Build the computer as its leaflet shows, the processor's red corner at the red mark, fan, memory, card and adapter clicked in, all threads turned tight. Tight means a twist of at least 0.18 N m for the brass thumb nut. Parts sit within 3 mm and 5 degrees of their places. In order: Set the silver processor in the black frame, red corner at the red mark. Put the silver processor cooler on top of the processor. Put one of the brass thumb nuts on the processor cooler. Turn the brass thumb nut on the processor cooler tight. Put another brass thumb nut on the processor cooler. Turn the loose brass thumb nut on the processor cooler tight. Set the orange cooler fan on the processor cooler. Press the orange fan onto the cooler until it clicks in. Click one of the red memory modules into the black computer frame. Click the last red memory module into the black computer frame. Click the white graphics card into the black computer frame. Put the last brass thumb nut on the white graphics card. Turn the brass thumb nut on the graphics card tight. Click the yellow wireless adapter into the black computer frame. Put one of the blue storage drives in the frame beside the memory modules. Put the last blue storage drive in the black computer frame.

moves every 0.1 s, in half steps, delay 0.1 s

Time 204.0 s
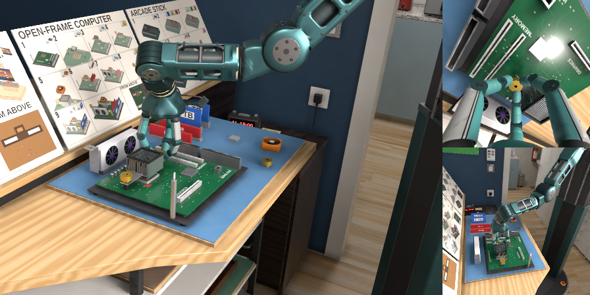C525 R477621511500600500475500403017t500484652i513508652m483510652e538550493

Rt500525485i470483477m535480474
Rt500527483i467481473m538478470
Rt500530480i464480468m541476465
Rt500531479i463479466m542475463
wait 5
R500498500500512500500
R500498500500534500500
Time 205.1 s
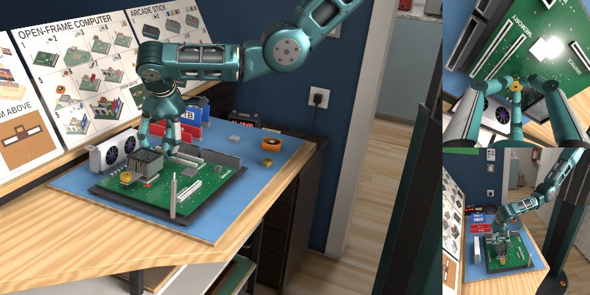C525 R477621511500600500474500403016t500485651i513507651m483510652e538550493

R498498499500552500500i463480467m542475464
R500498500500558500500i463480467m542475464
R499498502500546500500i463480467m542475464
R499498502501524498500i462480466m542475463
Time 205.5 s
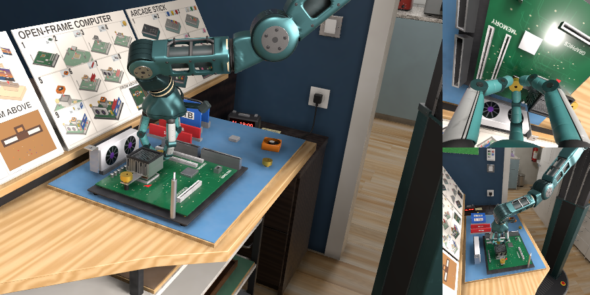C525 R477621511499600500441499420016t500485651i513507651m483510652e531544495

Rt499531479i462480466m542475463
Rt499531479i462480466m542475463
Rt499531479i462480467m542475464
Rt500517491i478489486m524486485
Rt500499500i499500500m501500500
Ri501500500m499500500
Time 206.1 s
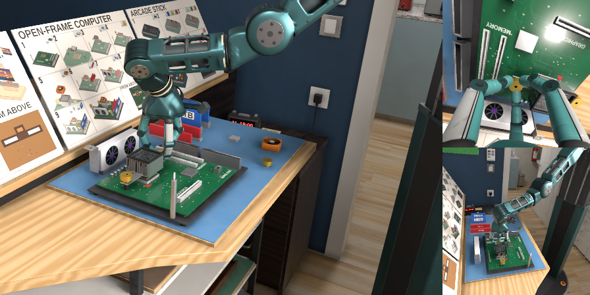C525 R477621511500600500438500421017t500484651i513508652m482510653e529543495

Rt500499500i501500500m499501500
Rt500499499i501500499m499501499
Rt500498499i501500499
R500500500t500498500
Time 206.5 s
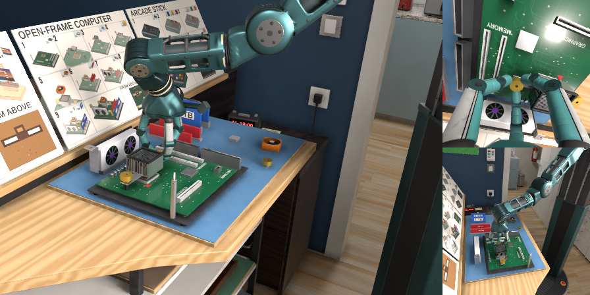C525 R477620511500600500438500422023t500482651i516509652m480512653e529543495

Rt500499500m499500500
hold
Rm501500500
hold
Ri499499499
R500498500
R500494500
R500486500
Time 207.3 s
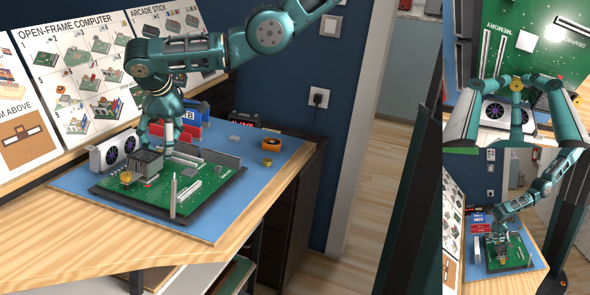C525 R477620511500600500438500422024t500481651i516509651m480512652e529543495

R500474500
R500472500i501501500
R500484500t500498501i503501501
hold
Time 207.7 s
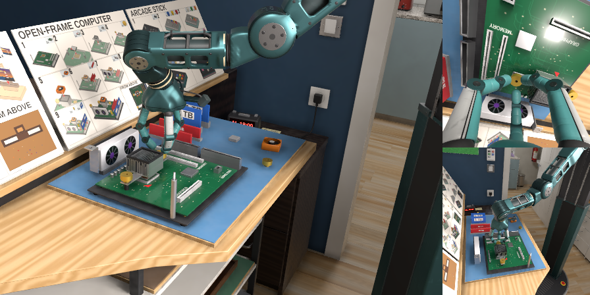C525 R477616511500600500438500422023t500481651i516509651m480511652e531544495

Rt500498501i502501501
Rt500498501i502501501
R500496500499498502500
R499490497501494503500
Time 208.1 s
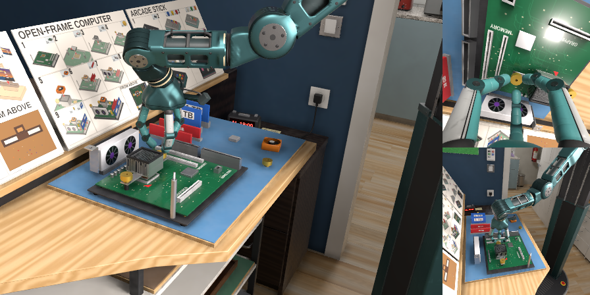C525 R477615511500600500438500422027t500478652i519511652m480511652e531544495

R498484495502488505500
R496480491501482507500
R494480485502476508500
R490478481503470511500
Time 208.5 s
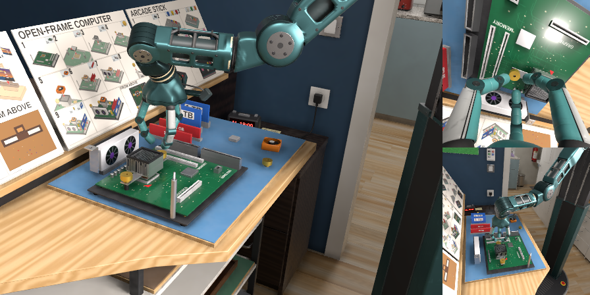C525 R477612510496600500446498416028t500478653i519511652m480511652e535548494

R488480475505464512500
R488484473505464512500
R486488472505464512500
R486492472506464510500
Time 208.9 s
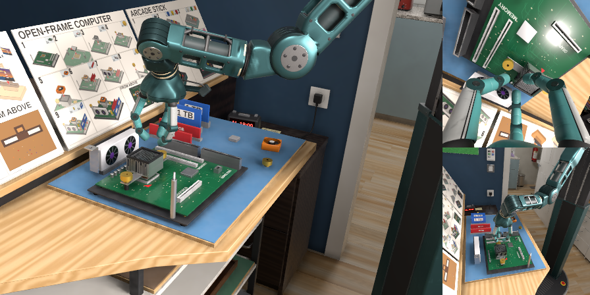C525 R474608504487599502469498405028t500478653i519511652m480511652e541553490

R487496470507464508500
R484496466505464507500
R484498466506462506500
R484498466507462504500
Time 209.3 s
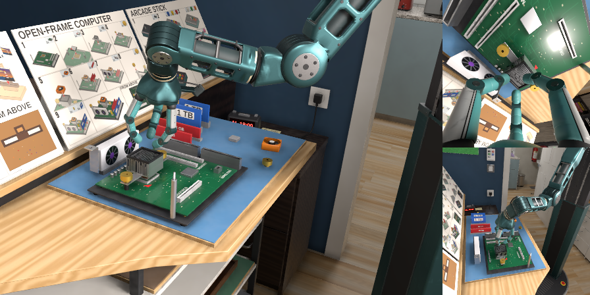C525 R470607498481598502496501400028t500478653i519511652m480511652e546556488

R486502467506464501500
R485502469505464498500
R484504471505464496500
R484506471506462494500
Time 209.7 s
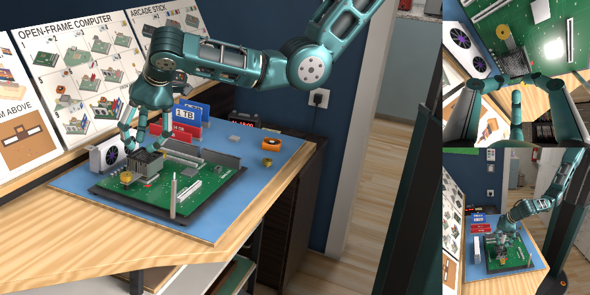C525 R467607490482598501527506404028t500478653i519511652m480511652e547556485

R486510472505464491500
R487512474503464490500
R487514477502464488500
R490518481502466488500
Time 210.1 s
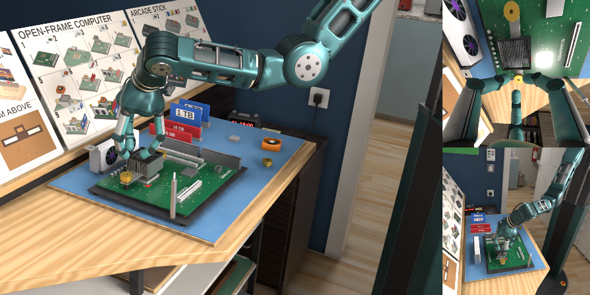C525 R464609485488599500549506413028t500478653i519511652m480511652e545555483

R491520484502470488500
R493520487501474489500
R494516490500480491500
R495512493500486496500
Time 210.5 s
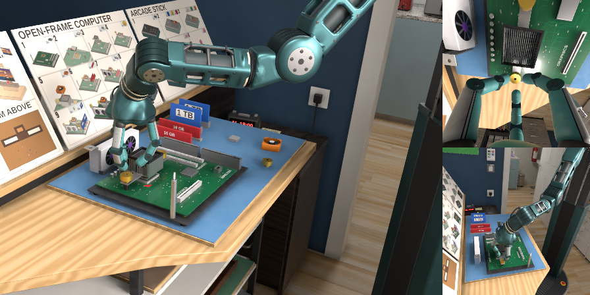C525 R463613482497600500567502426028t500478653i519511652m480511652e541552482

R497510496499492497500
R499506497499496497500
R500504500500498500500
hold
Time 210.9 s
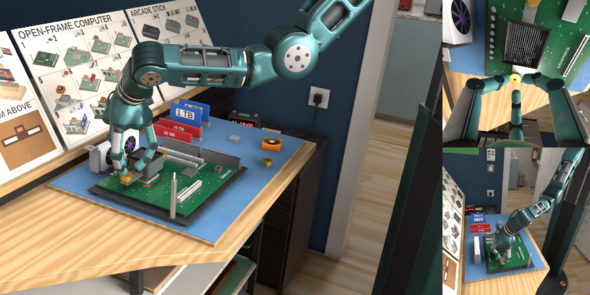C525 R462615481500600500571500430028t500478653i519511652m480511652e539551482

R500500500500500500500
hold
R500500500
R500504500
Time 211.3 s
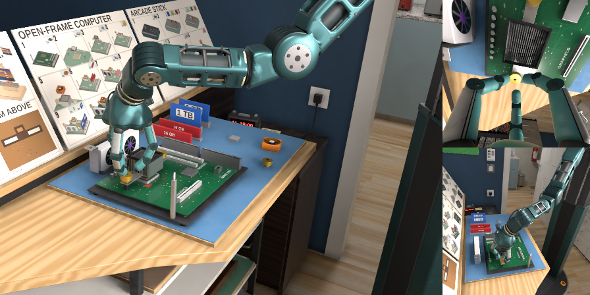C525 R462615481500600500571500430028t500478653i519511652m480511652e539551482

R498512499
R497516501
R499520502
R500518500
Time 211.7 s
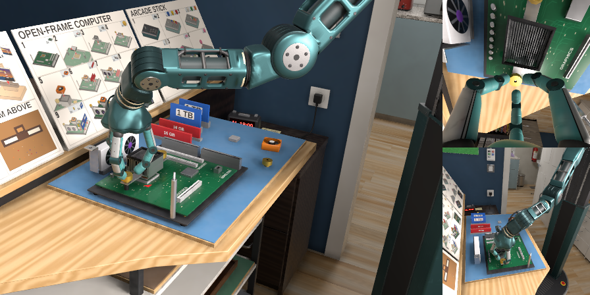C525 R462618481500600500571500430028t500478653i519511652m480511652e539550482

R500514500
R500508500
R500504500
hold
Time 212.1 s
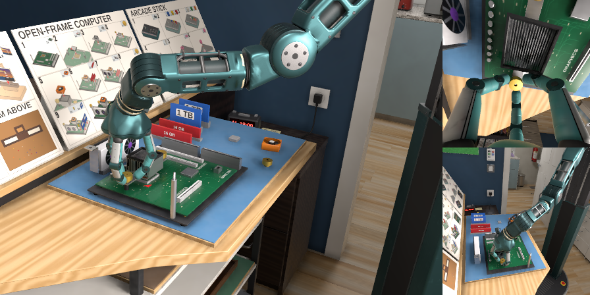C525 R462621481500600500571500430028t500478653i519511652m480511652e538550482

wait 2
Rt500505500i496497500m504498500
hold
Rt500505500i495497500m504498500
Rt500500499i495497500m504498500
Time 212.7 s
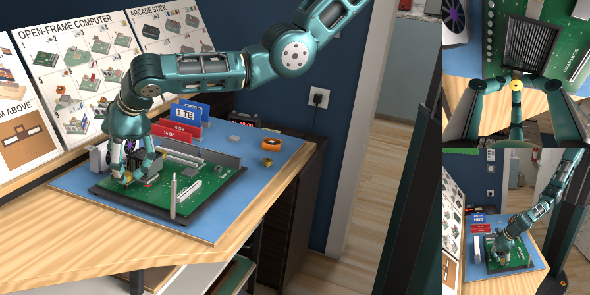C525 R462621481500600500571500430022t500480653i517510653m483510653e538550482

Rt500514493i484491491m516491491
Rt500526485i470483477m530483478
Rt500536477i461477463m539477464
Rt500534477
Rt500533478i463478466
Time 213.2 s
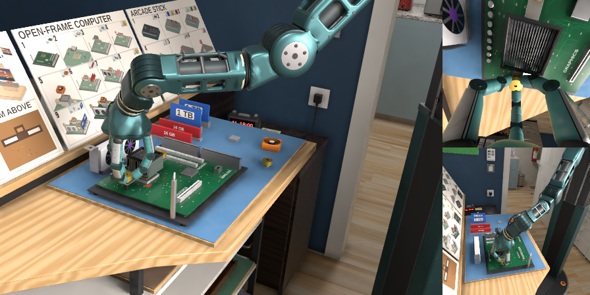C525 R462621481500600500571500430017t500483652i514508652m484509652e538550482

hold
hold
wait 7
R499498497500512500500
R499498497500534500500
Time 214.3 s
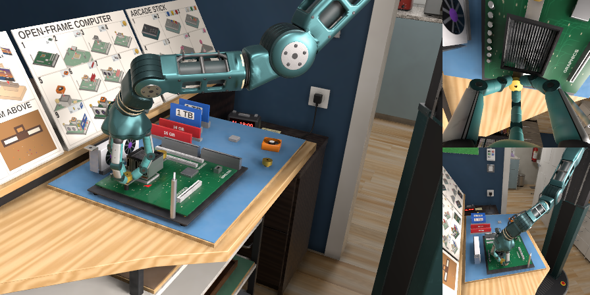C525 R462621481500600500570500429017t500483652i514508652m484509652e538550482

R499498497502550501500
R499498497502558501500
R498496499500546500500
R498496499500524500500
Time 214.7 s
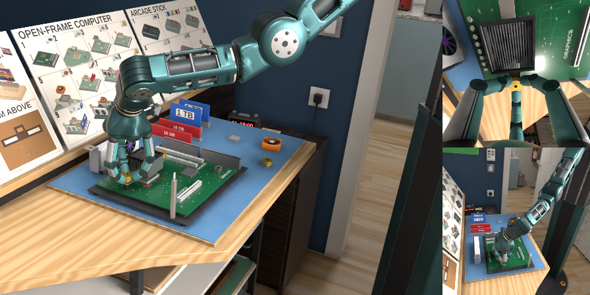C525 R462621481499600500542500409017t500483652i513508652m484509652e532544479

hold
hold
Rt500525486i470483477m532481476
Rt500509496i489494494m512493494
Rt500499500i501500500m500500501
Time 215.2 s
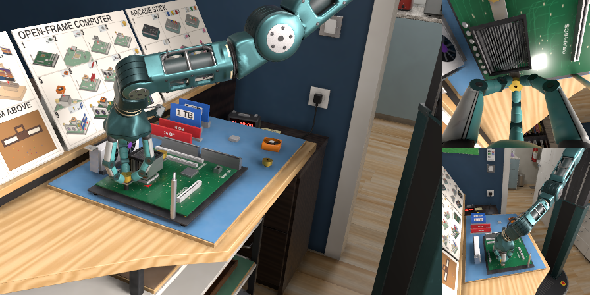C525 R462621481500600500538500407018t500483652i514508652m484509652e530542479

Rt500499500m499500500
Rt500499500i501501500m499501500
Rt500499499i501500499m499501499
Rt500499499
Rt500499499
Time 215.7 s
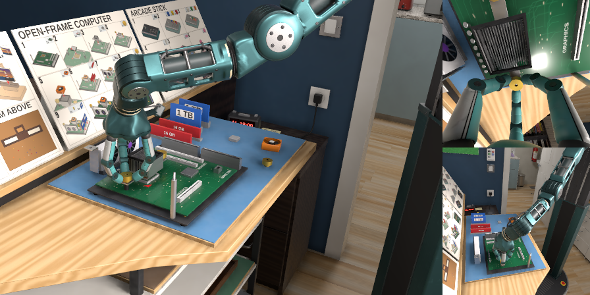C525 R462620481499600500537501407024t500480651i517510652m481511652e529541479

hold
Ri499499499
Rt500501500
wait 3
R500500500500496500500i498499500
R500500500500478500500
R500500500500456500500
R500500500500444500500
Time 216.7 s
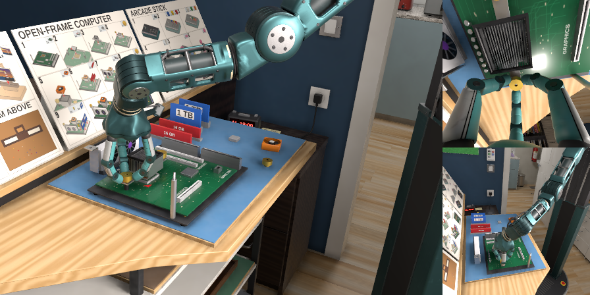C525 R462621481500600500543500410024t500480651i517510652m481511652e531543479

R500500500500448500500
R500500500500466500500
hold
Ri501500500
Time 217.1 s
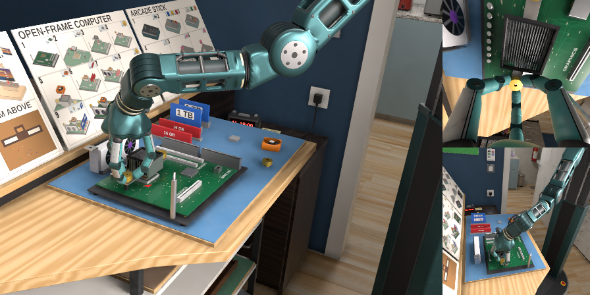C525 R462621481500600500571500429024t500480652i516509652m481511652e538549482

hold
Rt500498501i501501501m502499500
Rm504498500
hold
Rt500505498i493496497m507496497
Rt500519491i476486485m523487486
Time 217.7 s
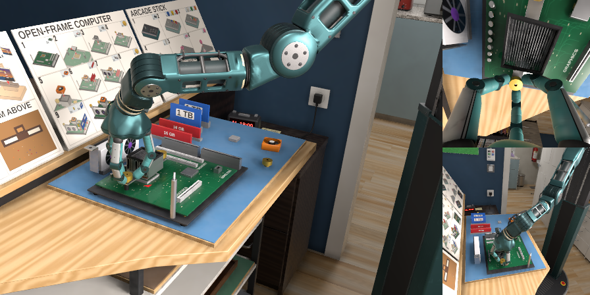C525 R462621481500600500571500430024t500478652i517510653m483510653e538550482

Rt500530482i464479471m535480471
Rt500525486i469482476m531482476
Rt500522488i473484480m527484480
Rt500524486i469482476m531482477
Rt500527483i466480471m534481472
Rt500530480i463479466m537479467
hold
Ri463479467
hold
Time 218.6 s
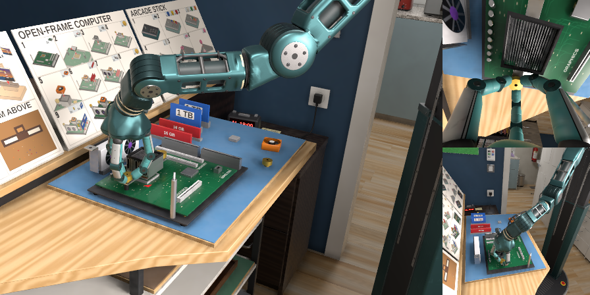C525 R462621481500600500571500430018t500482650i514508651m485509651e538550482

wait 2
R502498501500504500500
R502498501500524500500
R502498501500544500500
R502498501500556500500
R502498501500554500500
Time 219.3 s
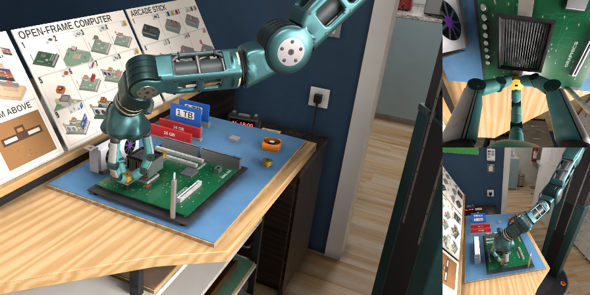C525 R462621481500600500560500420017t500483650i515509651m485508651e535547480

R501498498501536503500t500528482m537479468
hold
R496498498500504500500t500527483i465481468
Ri465481469m539478467
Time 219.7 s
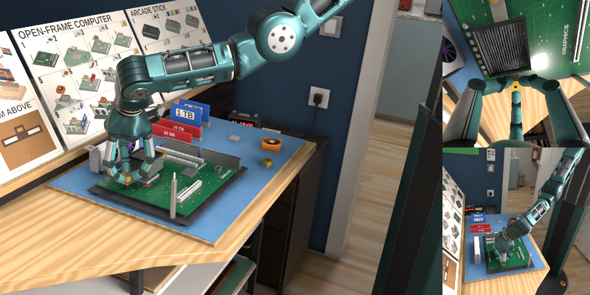C525 R462621481499600500537501407016t500484649i512507650m483510651e530542479

Ri465482469m539478467
Rt500521488i472485478m531482477
Rt500507496i489494494m512493494
Rt500499500i501500500m500500501
hold
Rm501500500
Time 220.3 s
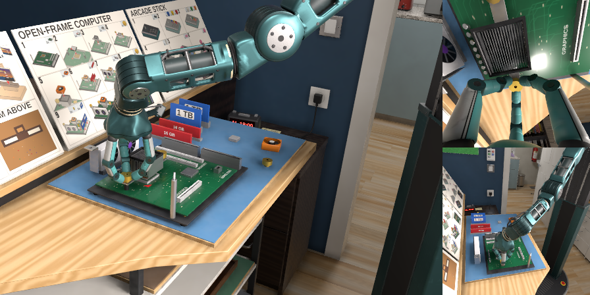C525 R462621481500600500537500407020t500482650i514508651m481511652e530541479

hold
hold
R499496497i497498499m501499499
R497490496
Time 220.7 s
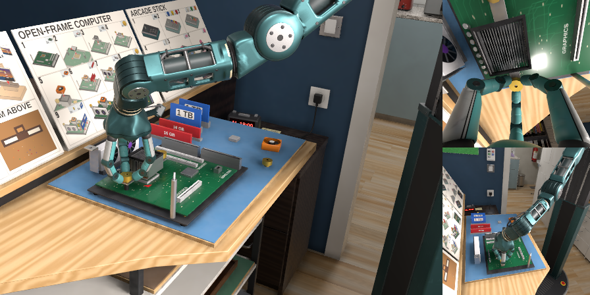C525 R462620481500600500537500407022t500482650i515509652m481511652e530541479

R499478497t500502499i496498498
R498468499m502499499
R500478500m501500500
Rt500498501i504503501m499500500
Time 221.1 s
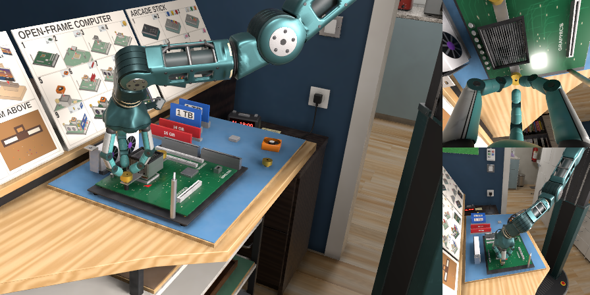C525 R462616481499600500537500407017t500483649i512507650m483510651e531543479

Rt500496502i506504502m499501501
Rt500496503i506504502
R500498500t500497502m499501501
R501490503501504503500t500498501i502501501
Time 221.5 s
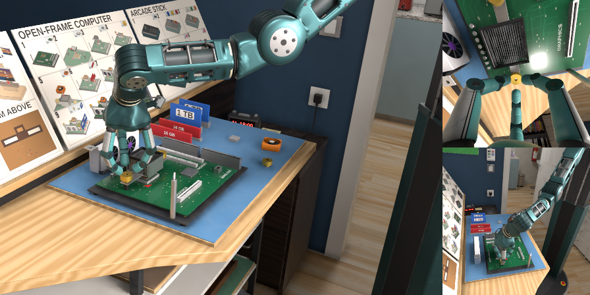C525 R462616481500600500537500407025t500480652i517510652m481511652e531543479

R505480507500508504500
R510472515500514509500
R516468525499520511500
R523474545499526511500
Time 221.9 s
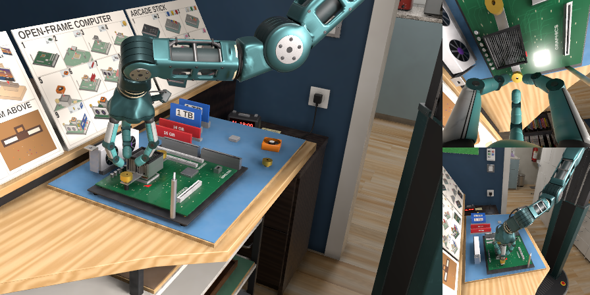C525 R463611483495600500529502404027t500478652i519511652m481511653e535546480

R530484562500532509500
R534494571498536504500
R532500575498538499500
R533506573497536494500
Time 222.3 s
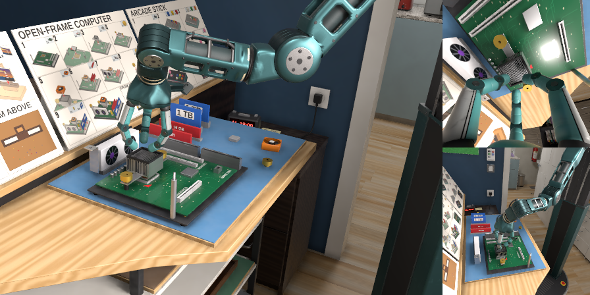C525 R469608496490599501506502400027t500478652i519511652m481511653e541553486

R533512568496534491500
R527522551499530490500
R517528535499524490500
R510526519500516491500
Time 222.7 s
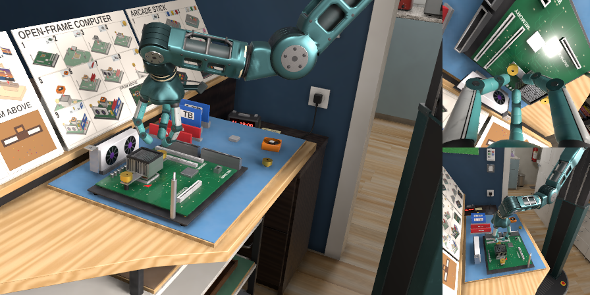C525 R476612509497600500480500402027t500478652i519511652m481511653e541552492

R503522511498510495500
R501514503499506497500
R502508501
hold
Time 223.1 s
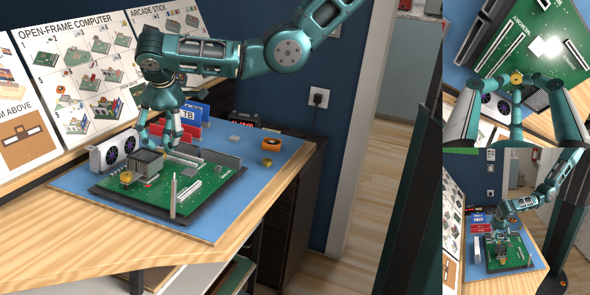C525 R477616511499600500475500403027t500478652i519511652m481511653e539551493

hold
hold
R498508499
R497514501
R497518501
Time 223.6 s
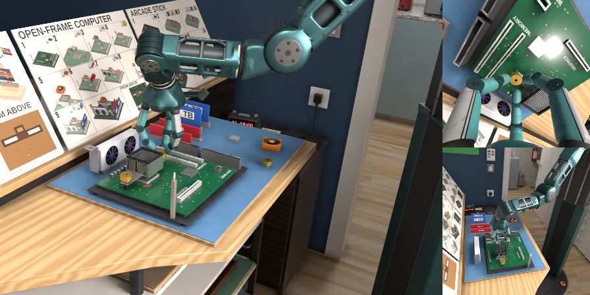C525 R477617511499600500475500403027t500478652i519511652m481511653e538551493

R500520500
R500516500
R500510500
R500506500501500498500
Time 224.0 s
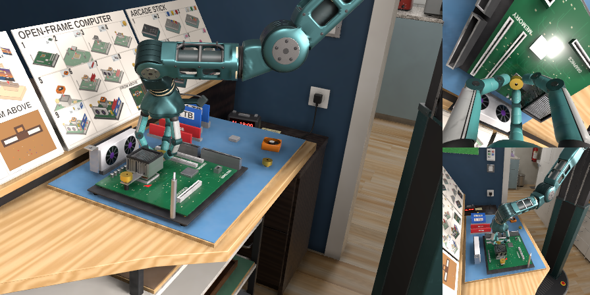C525 R477620511499600500475500403027t500478652i519511652m481511653e537550493

R500502500
R500500500500500500500
hold
R500500500
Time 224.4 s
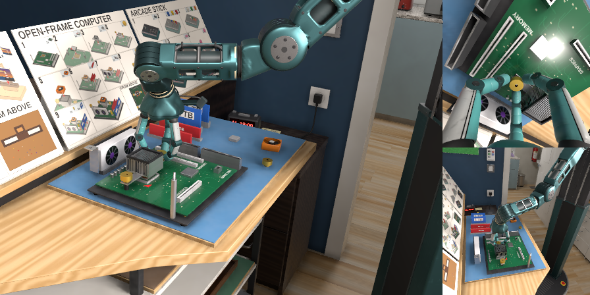C525 R477621511500600500475500403027t500478652i519511652m481511653e537550493

Rt500502500i498499500m503498500
Rt500504500i496498500m505497500
hold
Rt500504500i496498500m501500499
Rt500506497i491495496m510494495
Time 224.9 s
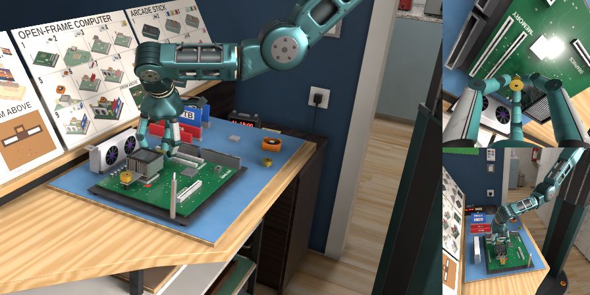C525 R476621511500600500475500403022t500481653i517510653m483510653e537550493

Rt500519490i475486484m526485483
R500500500t500524486i470483477m532482477
hold
Rt500522487
Rm529483478
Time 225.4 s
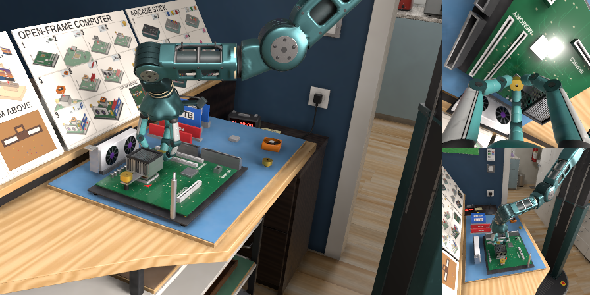C525 R476621511500600500475500403018t500483651i515509652m485509652e537550493

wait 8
R501498498500504500500
R501498498500522500500
R500498500500544500500t500523487i469482476m531483477
R501498498500556500500t500526483i465480471m534481472
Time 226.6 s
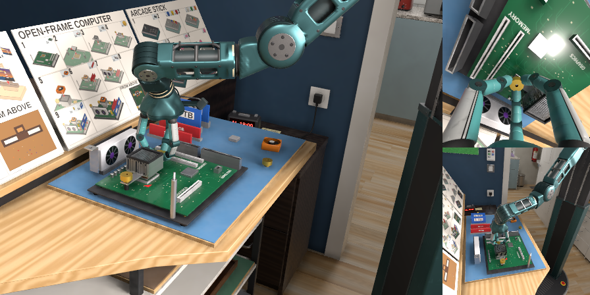C525 R476621511500600500460500408018t500483651i516509652m485508652e533547494

R501498498500554500500t500529481i462478466m537479468
R501496498500534500500t500530480i461478465m539478466
R497496501500514500500i463479466m540478465
hold
